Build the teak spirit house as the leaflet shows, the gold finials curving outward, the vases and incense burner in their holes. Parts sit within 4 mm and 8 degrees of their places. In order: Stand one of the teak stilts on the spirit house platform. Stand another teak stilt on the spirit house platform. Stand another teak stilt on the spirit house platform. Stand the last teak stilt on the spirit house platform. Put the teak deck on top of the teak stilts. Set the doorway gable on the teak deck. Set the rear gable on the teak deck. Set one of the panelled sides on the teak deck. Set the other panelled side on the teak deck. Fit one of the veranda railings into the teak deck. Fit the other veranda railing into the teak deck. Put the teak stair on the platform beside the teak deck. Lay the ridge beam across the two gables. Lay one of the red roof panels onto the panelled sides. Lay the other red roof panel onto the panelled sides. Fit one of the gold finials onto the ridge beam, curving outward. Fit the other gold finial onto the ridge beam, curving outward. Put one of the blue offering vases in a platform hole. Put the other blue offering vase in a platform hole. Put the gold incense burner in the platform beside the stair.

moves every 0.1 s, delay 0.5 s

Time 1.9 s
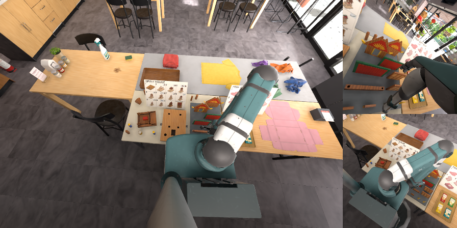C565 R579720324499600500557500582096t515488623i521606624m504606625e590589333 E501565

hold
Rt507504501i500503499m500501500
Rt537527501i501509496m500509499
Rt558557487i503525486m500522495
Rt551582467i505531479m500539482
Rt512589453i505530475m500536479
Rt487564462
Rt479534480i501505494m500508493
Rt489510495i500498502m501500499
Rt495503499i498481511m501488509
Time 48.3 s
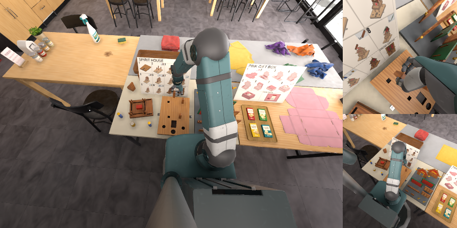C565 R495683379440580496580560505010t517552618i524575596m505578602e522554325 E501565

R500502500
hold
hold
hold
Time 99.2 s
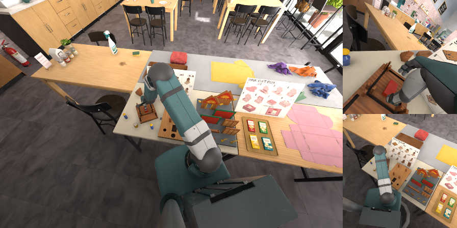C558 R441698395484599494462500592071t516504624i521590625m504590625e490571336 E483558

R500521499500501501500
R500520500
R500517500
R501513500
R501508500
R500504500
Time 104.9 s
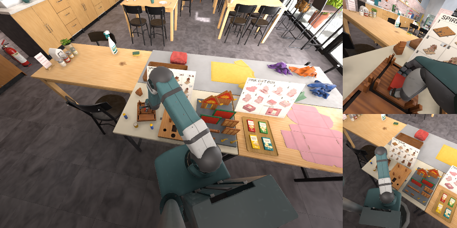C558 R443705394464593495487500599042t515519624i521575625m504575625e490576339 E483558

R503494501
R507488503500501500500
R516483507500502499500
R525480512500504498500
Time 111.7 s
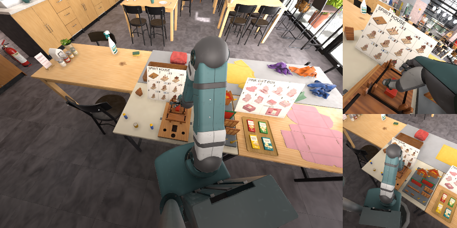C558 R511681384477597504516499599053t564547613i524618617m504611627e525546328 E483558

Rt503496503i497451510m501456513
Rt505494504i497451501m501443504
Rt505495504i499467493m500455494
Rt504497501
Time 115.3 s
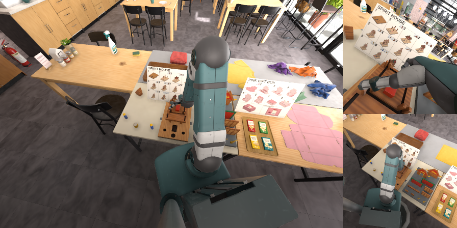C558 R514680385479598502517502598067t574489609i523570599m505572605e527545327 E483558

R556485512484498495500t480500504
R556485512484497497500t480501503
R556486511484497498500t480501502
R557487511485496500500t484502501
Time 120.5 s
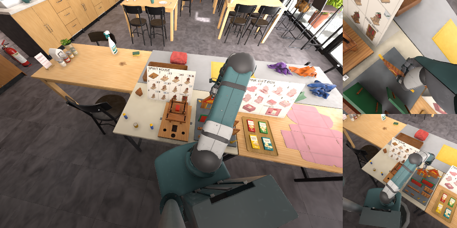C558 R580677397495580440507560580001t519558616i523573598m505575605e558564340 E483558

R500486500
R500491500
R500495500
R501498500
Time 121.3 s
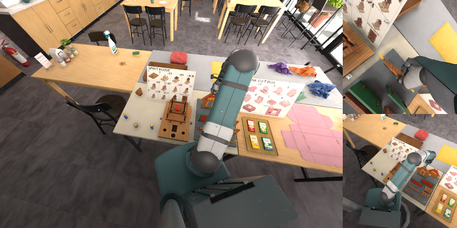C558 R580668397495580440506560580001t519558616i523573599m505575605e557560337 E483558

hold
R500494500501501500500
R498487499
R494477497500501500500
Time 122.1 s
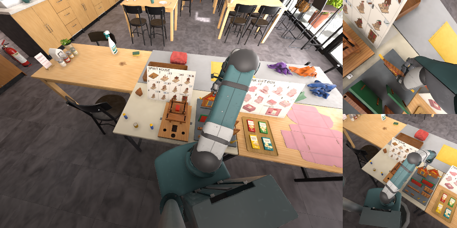C558 R580666397495580440507560580001t519559616i523573599m505575605e556558335 E483558

R456473484
R454478483500501500500
R452482482
R451484481
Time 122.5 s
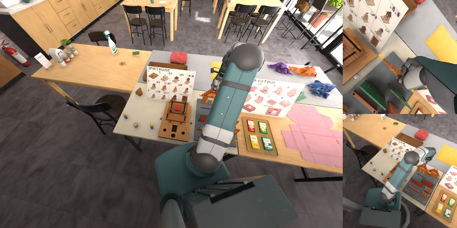C558 R573652394493580441510560580001t519559616i523573599m505575605e550548327 E483558

R451486481500500500500
R451487482500499500500
R450488482500498500500
R449490482500498500500
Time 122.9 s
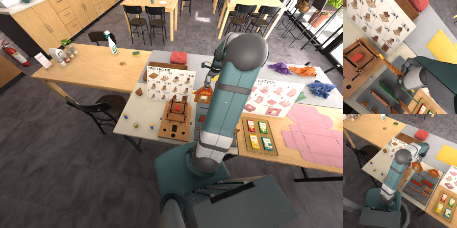C558 R554640387492581442511559580001t519559616i523573599m505575605e540539316 E483558

R450494482500498500500
R457501484500498500500
R466507487500498500500
R478512492
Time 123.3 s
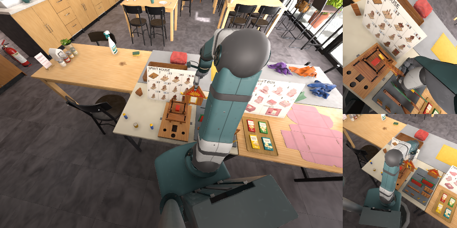C558 R532634379493581442510558581001t519559616i523573599m505575605e533533305 E483558

R489515496
R496511500
R499506500
R500503500
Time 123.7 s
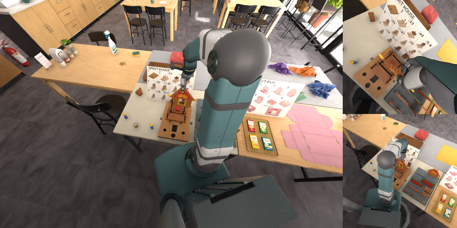C557 R513633371494581442507558581001t519559616i523573599m505575605e528532300 E483558

hold
hold
hold
hold
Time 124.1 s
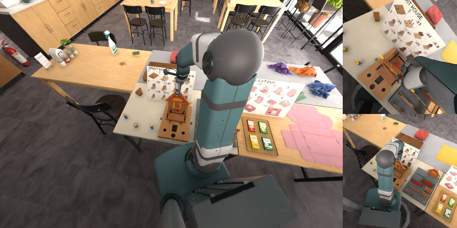C558 R508638369495581442506558581001t519559616i523573599m505575605e527532302 E483558

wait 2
R501502500
R501505500500499500500
R500507500
R500507500
R500507500
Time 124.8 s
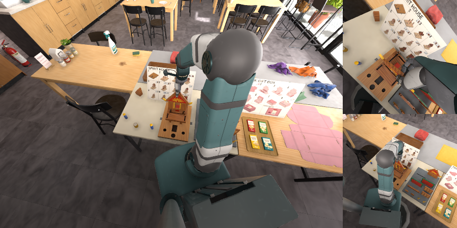C558 R508639369495581442506558581001t519559616i523573599m505575605e527532302 E483558

R500506500
hold
hold
hold
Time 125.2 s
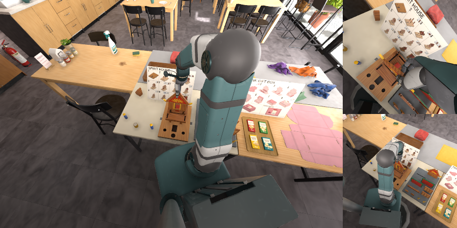C558 R508641369495581442506558581001t519559616i523573599m505575605e527533303 E483558

R500504500
R500510500
R500516500
R501519500
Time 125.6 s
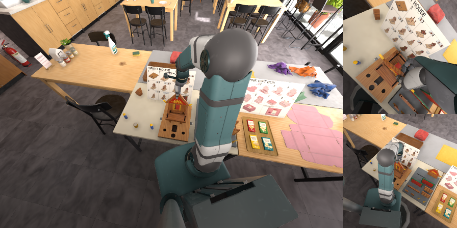C558 R508643369495581442506558581001t519559616i523573599m505575605e527533304 E483558

R501517501
R500512501
R500509500
R500507500
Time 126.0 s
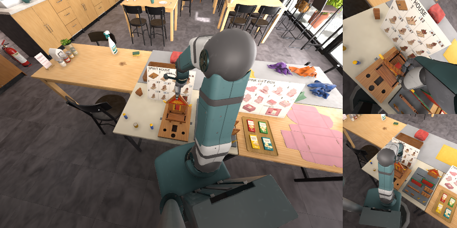C558 R508646369495581442506558581001t519559616i523573599m505575605e526534307 E483558

R501504500
hold
R500501499
hold
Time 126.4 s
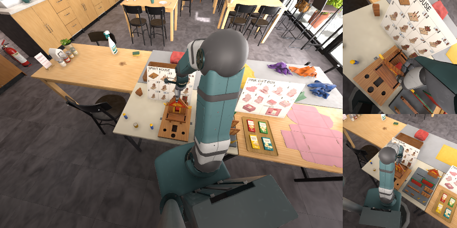C558 R508653369495581442506559581001t519559616i523573599m505575605e526536310 E483558

Rt498491505i500499500m500499500
Rt498480507
Rt500477508
Rt499480506i500501500m500501500
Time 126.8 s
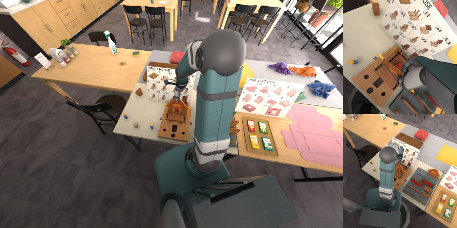C558 R509654369495581442506558581001t519559616i523573598m505575605e525536311 E483558

Rt497482503
Rt497490501
Rt498496500
hold
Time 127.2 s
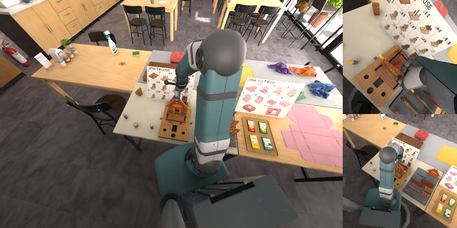C558 R509654369495581442506558581011t518548620i523572598m505574605e525536311 E483558

hold
hold
R500496502
R500491503
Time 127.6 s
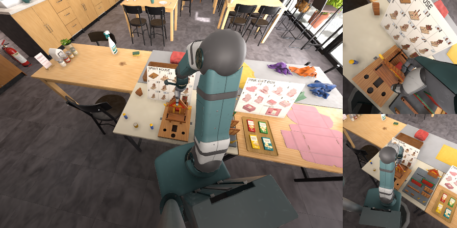C558 R509654369495581442506558581031t516528625i523573598m505575605e525536311 E483558

R500482502
R501475501
R506474502500501500500
R513479504
R525488510499502500500
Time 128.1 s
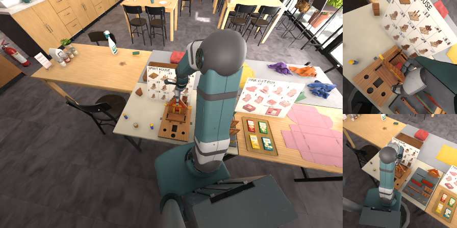C558 R509653370495581442506558581030t515529624i523573598m505575605e526536310 E483558

R537496515499503500500
R545503517500503500500
R549508518500503500500
R551511519500503500500
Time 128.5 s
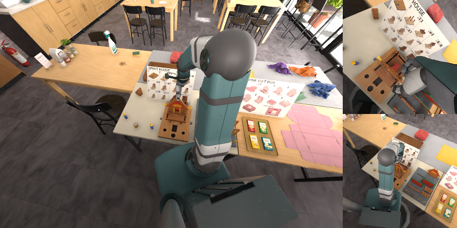C557 R511642371495581442506558581030t515529624i523573598m505575605e528533305 E483558

R552512519500503500500
R552512519500502500500
R551511518500501500500
R551511519
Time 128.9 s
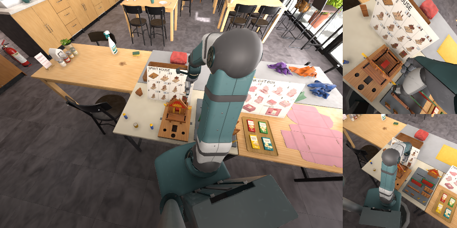C557 R530643378492581442511559580030t515529624i523573598m505575605e533536310 E483558

R551512519500500500500
R552512519
R552512519500499500500
R551512518500498500500
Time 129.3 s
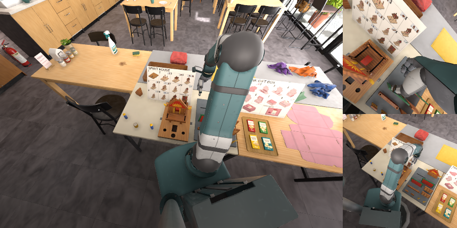C558 R555648388490580441514559579030t515529624i523573598m505575605e542541320 E483558

R550512519501497500500
R551512519501497500500
R551511518500497500500
R548511517500497500500
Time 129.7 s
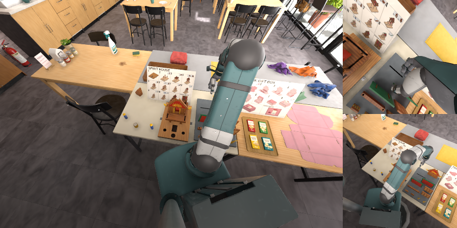C558 R575653395490580441513560579030t515529624i523573598m505575605e552551330 E483558

R542510516501497500500
R532508512
R522505508500498500500
R512503504
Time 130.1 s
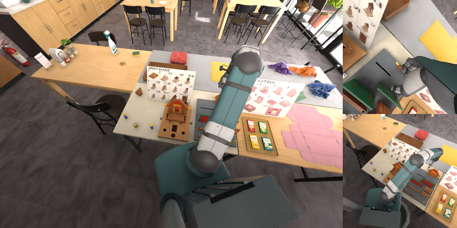C558 R597657403492580440510561579030t515529624i523573598m505575605e564565338 E483558

R505501502
R502500501
hold
hold
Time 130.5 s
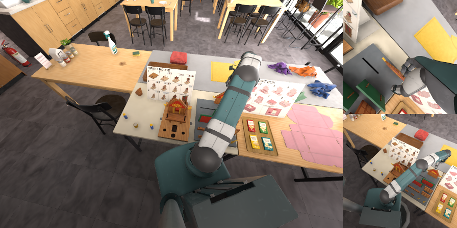C558 R612661409494580440507561579030t515529624i523573598m505575605e572581343 E483558

hold
hold
R500505501
R500511502501499500500
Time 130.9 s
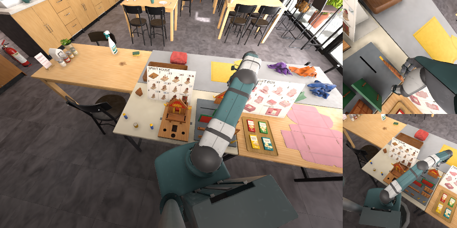C558 R613661410494580440507561579030t515529624i523573598m505575605e573583343 E483558

R500519502
R499525501
R499526501500500500500
R500522500
R500516498
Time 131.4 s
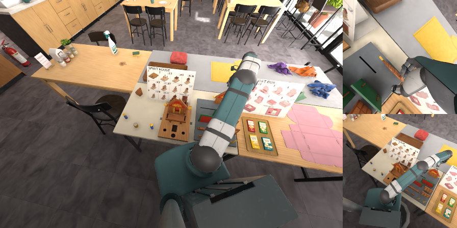C558 R613663410495580440507560580030t515529624i523573598m505575605e573584344 E483558

R500510497
hold
hold
hold
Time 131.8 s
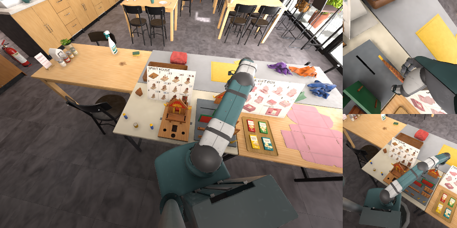C558 R613674410495580440506560580030t515529624i523573598m505575605e574589345 E483558

Rt501515498
Rt503524492
Rt503524492
Rt504522490
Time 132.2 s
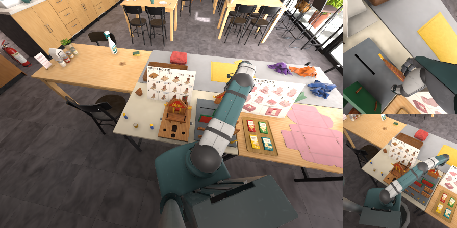C558 R613677410495580440506560580030t515529624i523573598m505575605e574589345 E483558

hold
hold
Rt502511494
Rt502515491i500499500m500499500
Rt503517488
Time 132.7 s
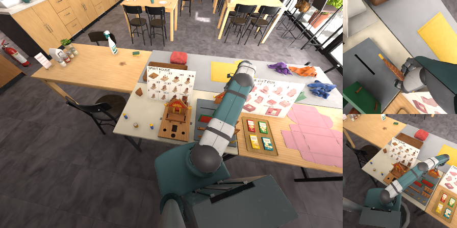C558 R613677410495580440506560580005t519554617i523573598m505575605e574589345 E483558

Rt503519486
Rt503519484
Rt503520484
hold
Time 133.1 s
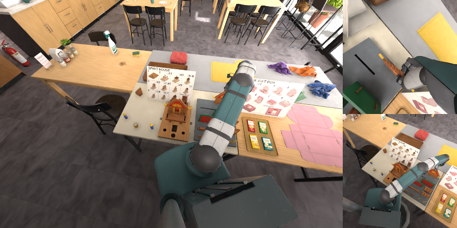C558 R613676410495580440506560580002t520559615i523574598m505577605e574589345 E483558

R500497500
R500493500
R500487500
R500483500
R500483500
R500486500
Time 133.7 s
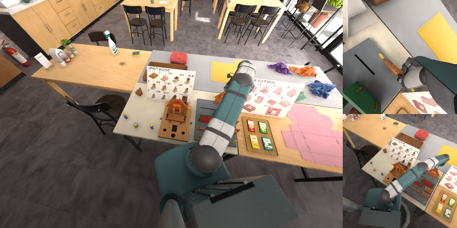C558 R613676410495580440506560580001t520561615i523576598m505578605e574589345 E483558

R500491500
R500495500
hold
R500499500
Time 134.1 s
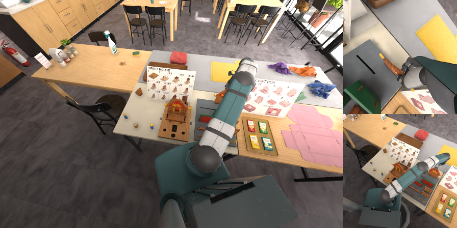C558 R613670410495580440506560580001t520561615i523576598m505578605e574586344 E483558

hold
hold
hold
hold
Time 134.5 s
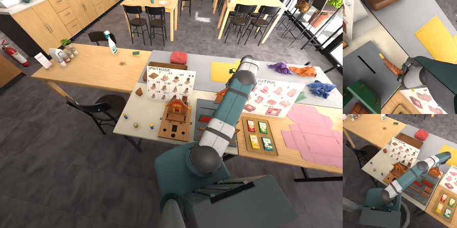C558 R613667410495580440506560580001t520561615i523576598m505578605e573585344 E483558

R499500499
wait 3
R497495500
R492490499500501500500
R480486497
R468483496501502500500
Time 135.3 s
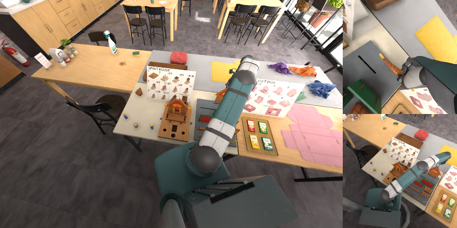C558 R613667409495580440506560580001t520561615i523576598m505578605e573584344 E483558

R457481495
R451481494501501500500
R449482494500501500500
R448482493500501500500
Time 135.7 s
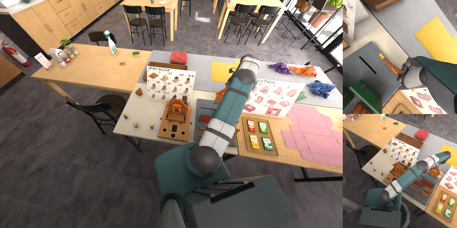C558 R610665409495580440507560580001t520561615i523576598m505578605e571579343 E483558

R448482493500501500500
R448482493
R448482494
R448482494500500500500
